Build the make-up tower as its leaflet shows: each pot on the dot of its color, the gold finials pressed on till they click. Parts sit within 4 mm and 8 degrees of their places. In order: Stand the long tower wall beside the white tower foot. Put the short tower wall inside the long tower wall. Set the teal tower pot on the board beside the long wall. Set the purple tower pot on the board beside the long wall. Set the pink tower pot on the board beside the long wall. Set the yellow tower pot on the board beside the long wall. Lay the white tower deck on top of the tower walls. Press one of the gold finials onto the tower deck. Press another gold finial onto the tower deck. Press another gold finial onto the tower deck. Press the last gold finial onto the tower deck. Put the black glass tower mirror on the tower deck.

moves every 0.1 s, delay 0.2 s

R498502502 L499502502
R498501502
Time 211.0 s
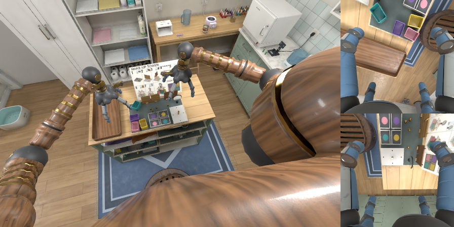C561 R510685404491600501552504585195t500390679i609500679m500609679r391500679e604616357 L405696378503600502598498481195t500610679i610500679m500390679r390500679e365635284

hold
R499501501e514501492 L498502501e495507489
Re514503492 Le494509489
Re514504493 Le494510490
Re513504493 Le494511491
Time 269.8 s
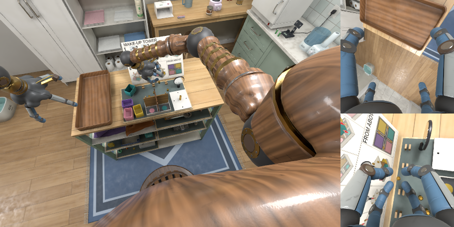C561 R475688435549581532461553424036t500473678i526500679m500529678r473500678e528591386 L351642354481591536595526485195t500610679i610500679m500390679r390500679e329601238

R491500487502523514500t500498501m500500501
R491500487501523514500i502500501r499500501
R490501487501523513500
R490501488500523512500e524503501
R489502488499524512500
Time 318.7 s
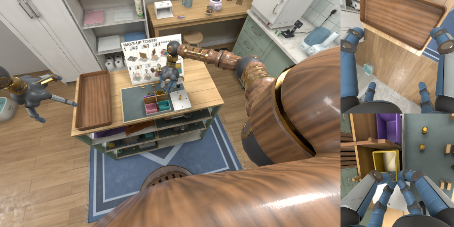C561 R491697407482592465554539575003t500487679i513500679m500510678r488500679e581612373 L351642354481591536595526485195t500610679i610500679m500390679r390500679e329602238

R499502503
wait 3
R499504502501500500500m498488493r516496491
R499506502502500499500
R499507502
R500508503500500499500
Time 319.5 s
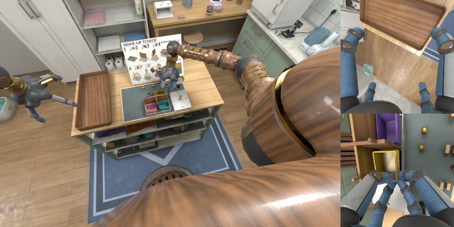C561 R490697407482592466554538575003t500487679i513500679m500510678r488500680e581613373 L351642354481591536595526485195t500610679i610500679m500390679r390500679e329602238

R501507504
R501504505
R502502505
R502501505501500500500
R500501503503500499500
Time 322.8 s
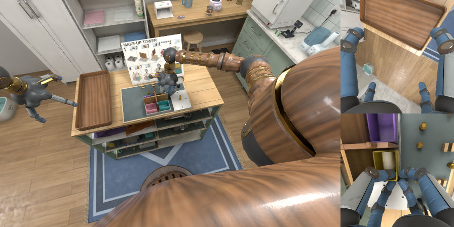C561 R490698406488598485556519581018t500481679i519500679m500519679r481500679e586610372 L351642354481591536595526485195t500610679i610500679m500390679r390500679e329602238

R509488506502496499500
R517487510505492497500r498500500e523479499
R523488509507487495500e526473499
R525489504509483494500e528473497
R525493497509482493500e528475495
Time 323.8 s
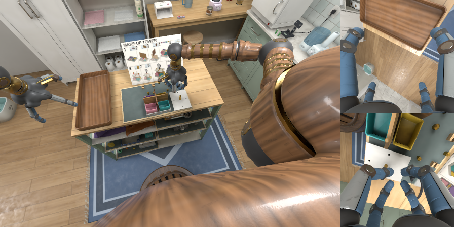C561 R510686404508599507516492598032t500474679i525500679m500526679r474500679e599592373 L351642354481591536595526485195t500610679i610500679m500390679r390500679e329602238

R506511492
R502513499500499499500
R500509502
hold
hold
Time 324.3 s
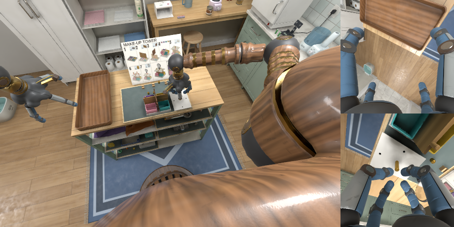C561 R515690398514598513502487599032t500474679i525500679m500526679r474500679e600592372 L351642354481591536595526485195t500610679i610500679m500390679r390500679e329601238

R500502501
hold
hold
R500502501
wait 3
R500511502500500499500e506497497
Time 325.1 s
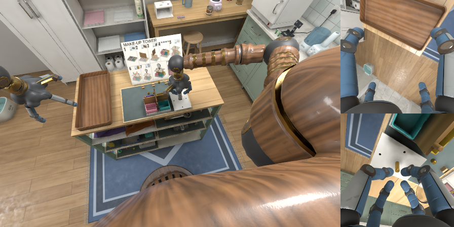C561 R515691398514598513502487599032t500474679i525500679m500526679r474500679e600592372 L351642354481591536595526485195t500610679i610500679m500390679r390500679e329601238

R500520502e505502496
R499524501e507506494
R499524501t500502500i498500500m500497500r502500500e507507494
R499521501t500504500i496500500m500495500r505500500
R499515502t500504500i496500500
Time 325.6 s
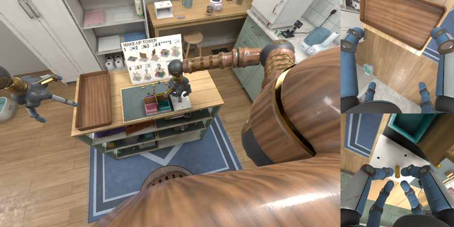C561 R515700398515598513503487599032t500474679i525500679m500526679r474500679e598597372 L351642354481591536595526485195t500610679i610500679m500390679r390500679e329602238

R500508502t500504500i495500500m500495500r505500500
R500504501t500504500i495500500m500495500r505500500
Rt500504500i495500500m500495500r505500500
Rt500504500i495500500m500494500r505500500
Rt500504500i495500500m500494500r505500500
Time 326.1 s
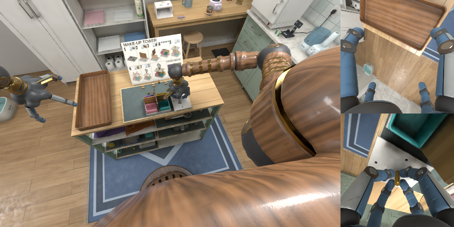C561 R515703398514598513502487599018t500481679i519500679m500518679r481500679e597599371 L351642354481591536595526485195t500610679i610500679m500390679r390500679e329602238

Rt500504500i495500500m500494500r505500500
Rt500505500i499500499m500499499r506500499
Rt500502498i495500497m500494496r505500497
Rt500507495i487500492m500486491r513500492
Rt500511492i479500488m500478487r519500487
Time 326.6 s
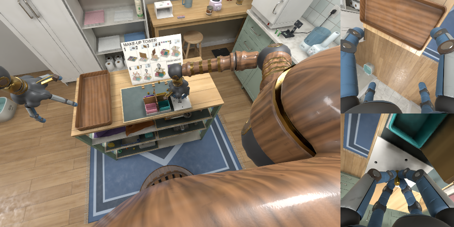C561 R515703398514598513502487599011t500485679i516500679m500515680r485500680e597599371 L351642354481591536595526485195t500610679i610500679m500390679r390500679e329602238

R500500502500499500500i482500489m500481489r517500489
R500489502500497500500t500511494
R500477502499494500500i482501489r517500489
R501464503498487500500m500481489r518500489e521465499
R501456504497479501500t500512493i480501488m500480488r519500488e523454499
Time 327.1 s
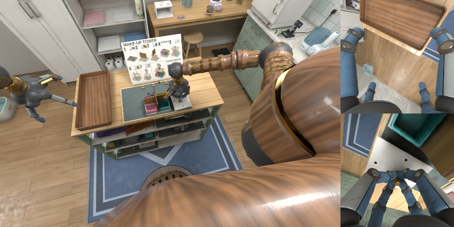C561 R515698398514598513498487599008t500485678i514500678m500513678r486500678e599595371 L351642354481591536595526485195t500610679i610500679m500390679r390500679e329601238

R500456504497475501500e523454497
R497459503497473501500t500513493e520456496
R493463502498473501500e516459496
R488466501499474501500e511462497
R481472498499474500500
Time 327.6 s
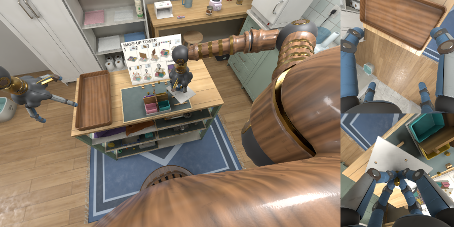C561 R514674399505599514453490588008t500485678i514500678m500513678r486500678e604575373 L351642354481591536595526485195t500610679i610500679m500390679r390500679e329602238

R476477496499474500500
R470485494499474501500
R467492492500474501500
R464498490501473501500e488488508
R462502489501473501500e485490508
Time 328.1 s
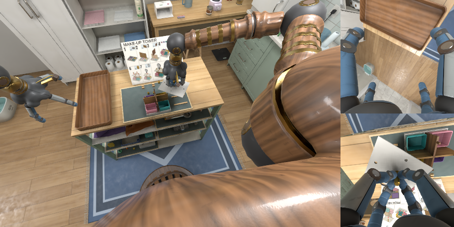C561 R500663395497599514417490554008t500485678i514500678m500513678r486500678e598566377 L351642354481591536595526485195t500610679i610500679m500390679r390500679e329601238

R460506487502474501500e483496508
R460509487502475502500e479499508
R465510489502480501500e483500507
R473510492502487501500e486500505
R485512496501493501500e494499502
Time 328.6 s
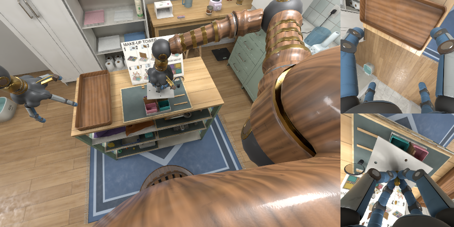C561 R479666388489598514401488510008t500485678i514500678m500513678r486500678e583567384 L351642354481591536595526485195t500610679i610500679m500390679r390500679e329602238

R495512499e503500499
R499507501e507498498
R500503502e508496497
hold
R500501502500499500500
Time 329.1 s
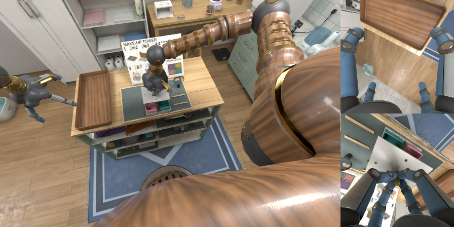C561 R474669386488598514401487503008t500485678i514500678m500513678r486500678e579569385 L351642354481591536595526485195t500610679i610500679m500390679r390500679e329602238

hold
hold
hold
hold
R500503502498500498500
R499505503496500497500
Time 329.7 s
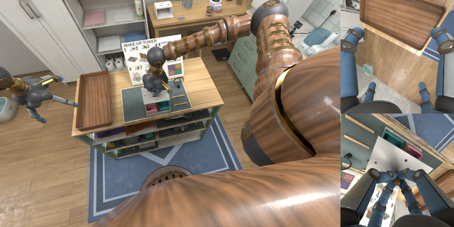C561 R474671387487598514401487503008t500485678i514500678m500513678r486500678e579570385 L351643354481591536595526485195t500610679i610500679m500390679r390500679e329602238

R498506503496500498500
R498506502
R499506502
R500506501t500513492m501481489r519501489
hold
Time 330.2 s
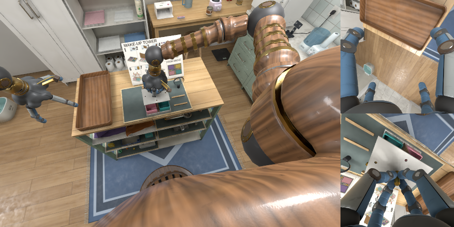C561 R474673387490599510401490503008t500485678i514500678m500513678r486500678e577572386 L351643354481591536595526485195t500610679i610500679m500390679r390500679e329602238

hold
R500502502
hold
hold
hold
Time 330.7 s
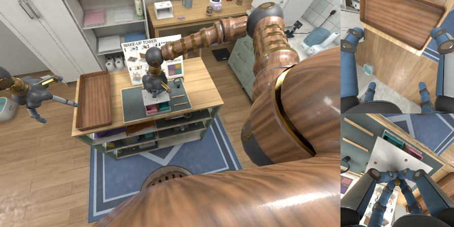C561 R474674387490599510401490503008t500486678i514500678m500513679r486500678e577572386 L351643354481591536595526485195t500610679i610500679m500390679r390500679e329602238

R500506502
R500511501t500510494i485501491m501485491r515500491
R499509501501500501500t500503498i495500497m500495497r505500497
R499504502t500499500i501500500m500501500r499500500
R500503502500500500500t500499500i501500500m500501500r499500500
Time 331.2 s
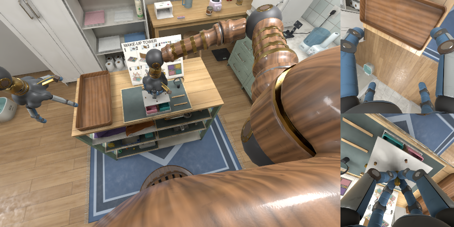C561 R474676387490599511401489503009t500485678i515500678m500514679r486500678e577574385 L351643354481591536595526485195t500610679i610500679m500390679r390500679e329602238

Rt500498500i502500500m500502500r498500500
Rt500498500i502500500m500502500r498500500
Rt500494500i506500500m500507500r493500500
Rt500494500i506500500m500507500
Rt500496500
hold
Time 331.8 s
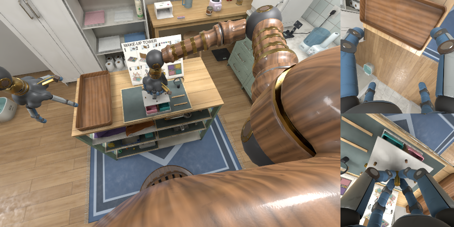C561 R474677387490599511401489503019t500480678i519500678m500519679r481500679e577574385 L351643354481591536595526485195t500610679i610500679m500390679r390500679e329602238

Rm500501500
Rt500500501
hold
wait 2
R500491501
R500480502t500498500i502500500m500502500r498500500e508477499
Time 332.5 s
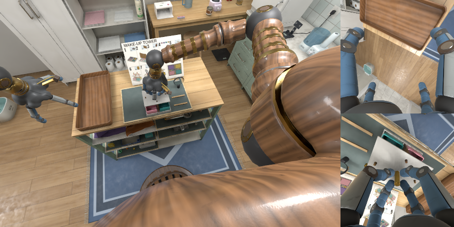C561 R474677387490599511401489503026t500477679i523500679m500523679r477500679e577574385 L351643354481591536595526485195t500610679i610500679m500390679r390500679e329602238

R500481503
R499487506i501500500
R498489517
R497491530
R495495541499501499500
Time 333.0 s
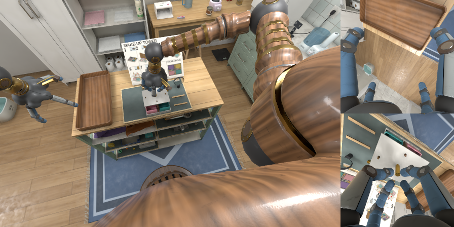C561 R474667390490599511401489503029t500475679i524500679m500524679r476500679e578568386 L351643354481591536595526485195t500610679i610500679m500390679r390500679e329602238

R494500549500502498500e493490502
R494509552500504495500e485492504
R494517550501506492500e474497506
R494525547501508490500e469501506
R495532544502509489500e465507505
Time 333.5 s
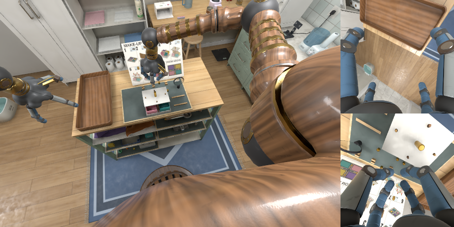C561 R472669414498599510400497509029t500475679i524500679m500525679r476500679e567569388 L351644354481591536595526485195t500610679i610500679m500390679r390500679e329603238

R497537541503508489500e466509503
R499541536503507490500e468512501
R501544531502506493500e479516498
R503544526502504496500e486517498
R505539517502502498500e499512498
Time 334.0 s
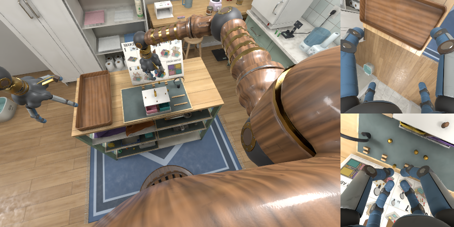C561 R472688434517598510404515523029t500475679i524500679m500525679r475500679e544580389 L351643354481591536595526485195t500610679i610500679m500390679r390500679e330602237

R505530509
R502517505
hold
R499503503
hold
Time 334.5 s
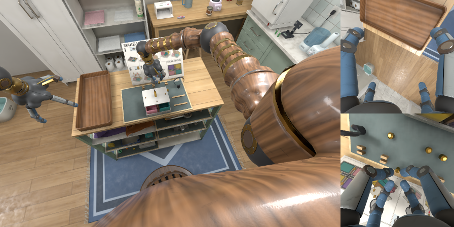C561 R474700438519598511404516525029t500475679i524500679m500525679r475500679e539588387 L351643354481591536595526485195t500610679i610500679m500390679r390500679e329602237

hold
hold
hold
R499503504
hold
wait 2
